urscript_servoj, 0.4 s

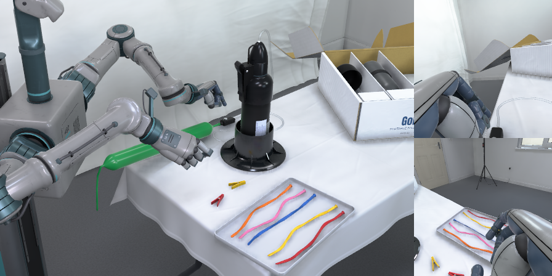R joints 152 70 57 130 69 69 -102, 493 -127 204, 21 58 -79, 94 -35 -1, 23, tips 17 19 106, 17 78 106, 6 37 87, -9 32 79, -18 32 70. L joints 142 75 36 135 -12 125 -83, 509 371 80, 60 23 -77, -12 -92 -37, 0, tips 21 -45 80, 18 -49 119, 6 -37 87, -8 -32 78, -20 -33 72. Torso joints 568. Camera 694 -1348 1007, -12 85 -52, 99 14 1
servoj([2.6497, 1.2240, 0.9987, 2.2607, 1.2034, 1.2064, -1.7801]) # right
rq_move(191) # right
set_thumb([0.017, 0.019, 0.106]) # right
set_index([0.017, 0.078, 0.106]) # right
set_middle([0.006, 0.037, 0.087]) # right
set_ring([-0.009, 0.032, 0.079]) # right
set_little([-0.018, 0.032, 0.070]) # right
servoj([2.4751, 1.3147, 0.6322, 2.3486, -0.2054, 2.1828, -1.4556]) # left
rq_move(255) # left
set_thumb([0.021, -0.045, 0.080]) # left
set_index([0.018, -0.049, 0.119]) # left
set_middle([0.006, -0.037, 0.087]) # left
set_ring([-0.008, -0.032, 0.078]) # left
set_little([-0.020, -0.033, 0.072]) # left
set_torso([0.568])

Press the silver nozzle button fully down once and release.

servoj([2.6502, 1.2245, 0.9987, 2.2614, 1.2028, 1.2072, -1.7801]) # right
rq_move(190) # right
set_thumb([0.016, 0.018, 0.106]) # right
set_index([0.017, 0.078, 0.105]) # right
set_ring([-0.009, 0.031, 0.078]) # right
set_little([-0.018, 0.033, 0.071]) # right
servoj([2.7600, 1.5820, 0.6460, 2.4260, -0.2999, 2.3353, -1.9118]) # left
set_ring([-0.008, -0.031, 0.078]) # left
set_little([-0.020, -0.032, 0.071]) # left
